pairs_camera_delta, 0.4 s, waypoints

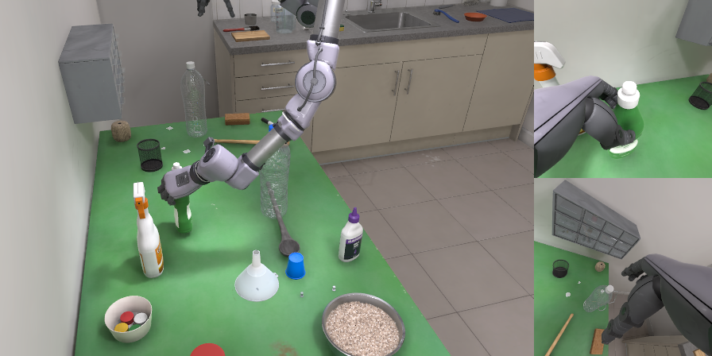R -181 -589 1590, 0 84 55, -98 -11 16, 96, tips 15 -12 123, 26 105 124, 5 106 125, -16 106 122, -40 102 103. L -255 27 1287, -15 34 93, 97 -14 21, 39, tips 14 -19 124, 23 -72 125, 5 -75 125, -13 -73 122, -33 -69 109. Base. Camera 891, 0 -84 -55

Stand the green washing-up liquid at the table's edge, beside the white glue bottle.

R: position x=+0 y=+0 z=+0 | L: position x=+0 y=-20 z=-14 rotation rx=+0.1 ry=+0.0 rz=+0.1 grip=-14 thumb thumb_x=+4 thumb_y=-33 thumb_z=-10 index index_x=-1 index_y=+17 index_z=-4 middle middle_x=+0 middle_y=+11 middle_z=-3 ring ring_x=+0 ring_y=+6 ring_z=-1 little little_x=+0 little_y=+1 little_z=+0 | base forward=+0 left=+0 turn_left=+0.0
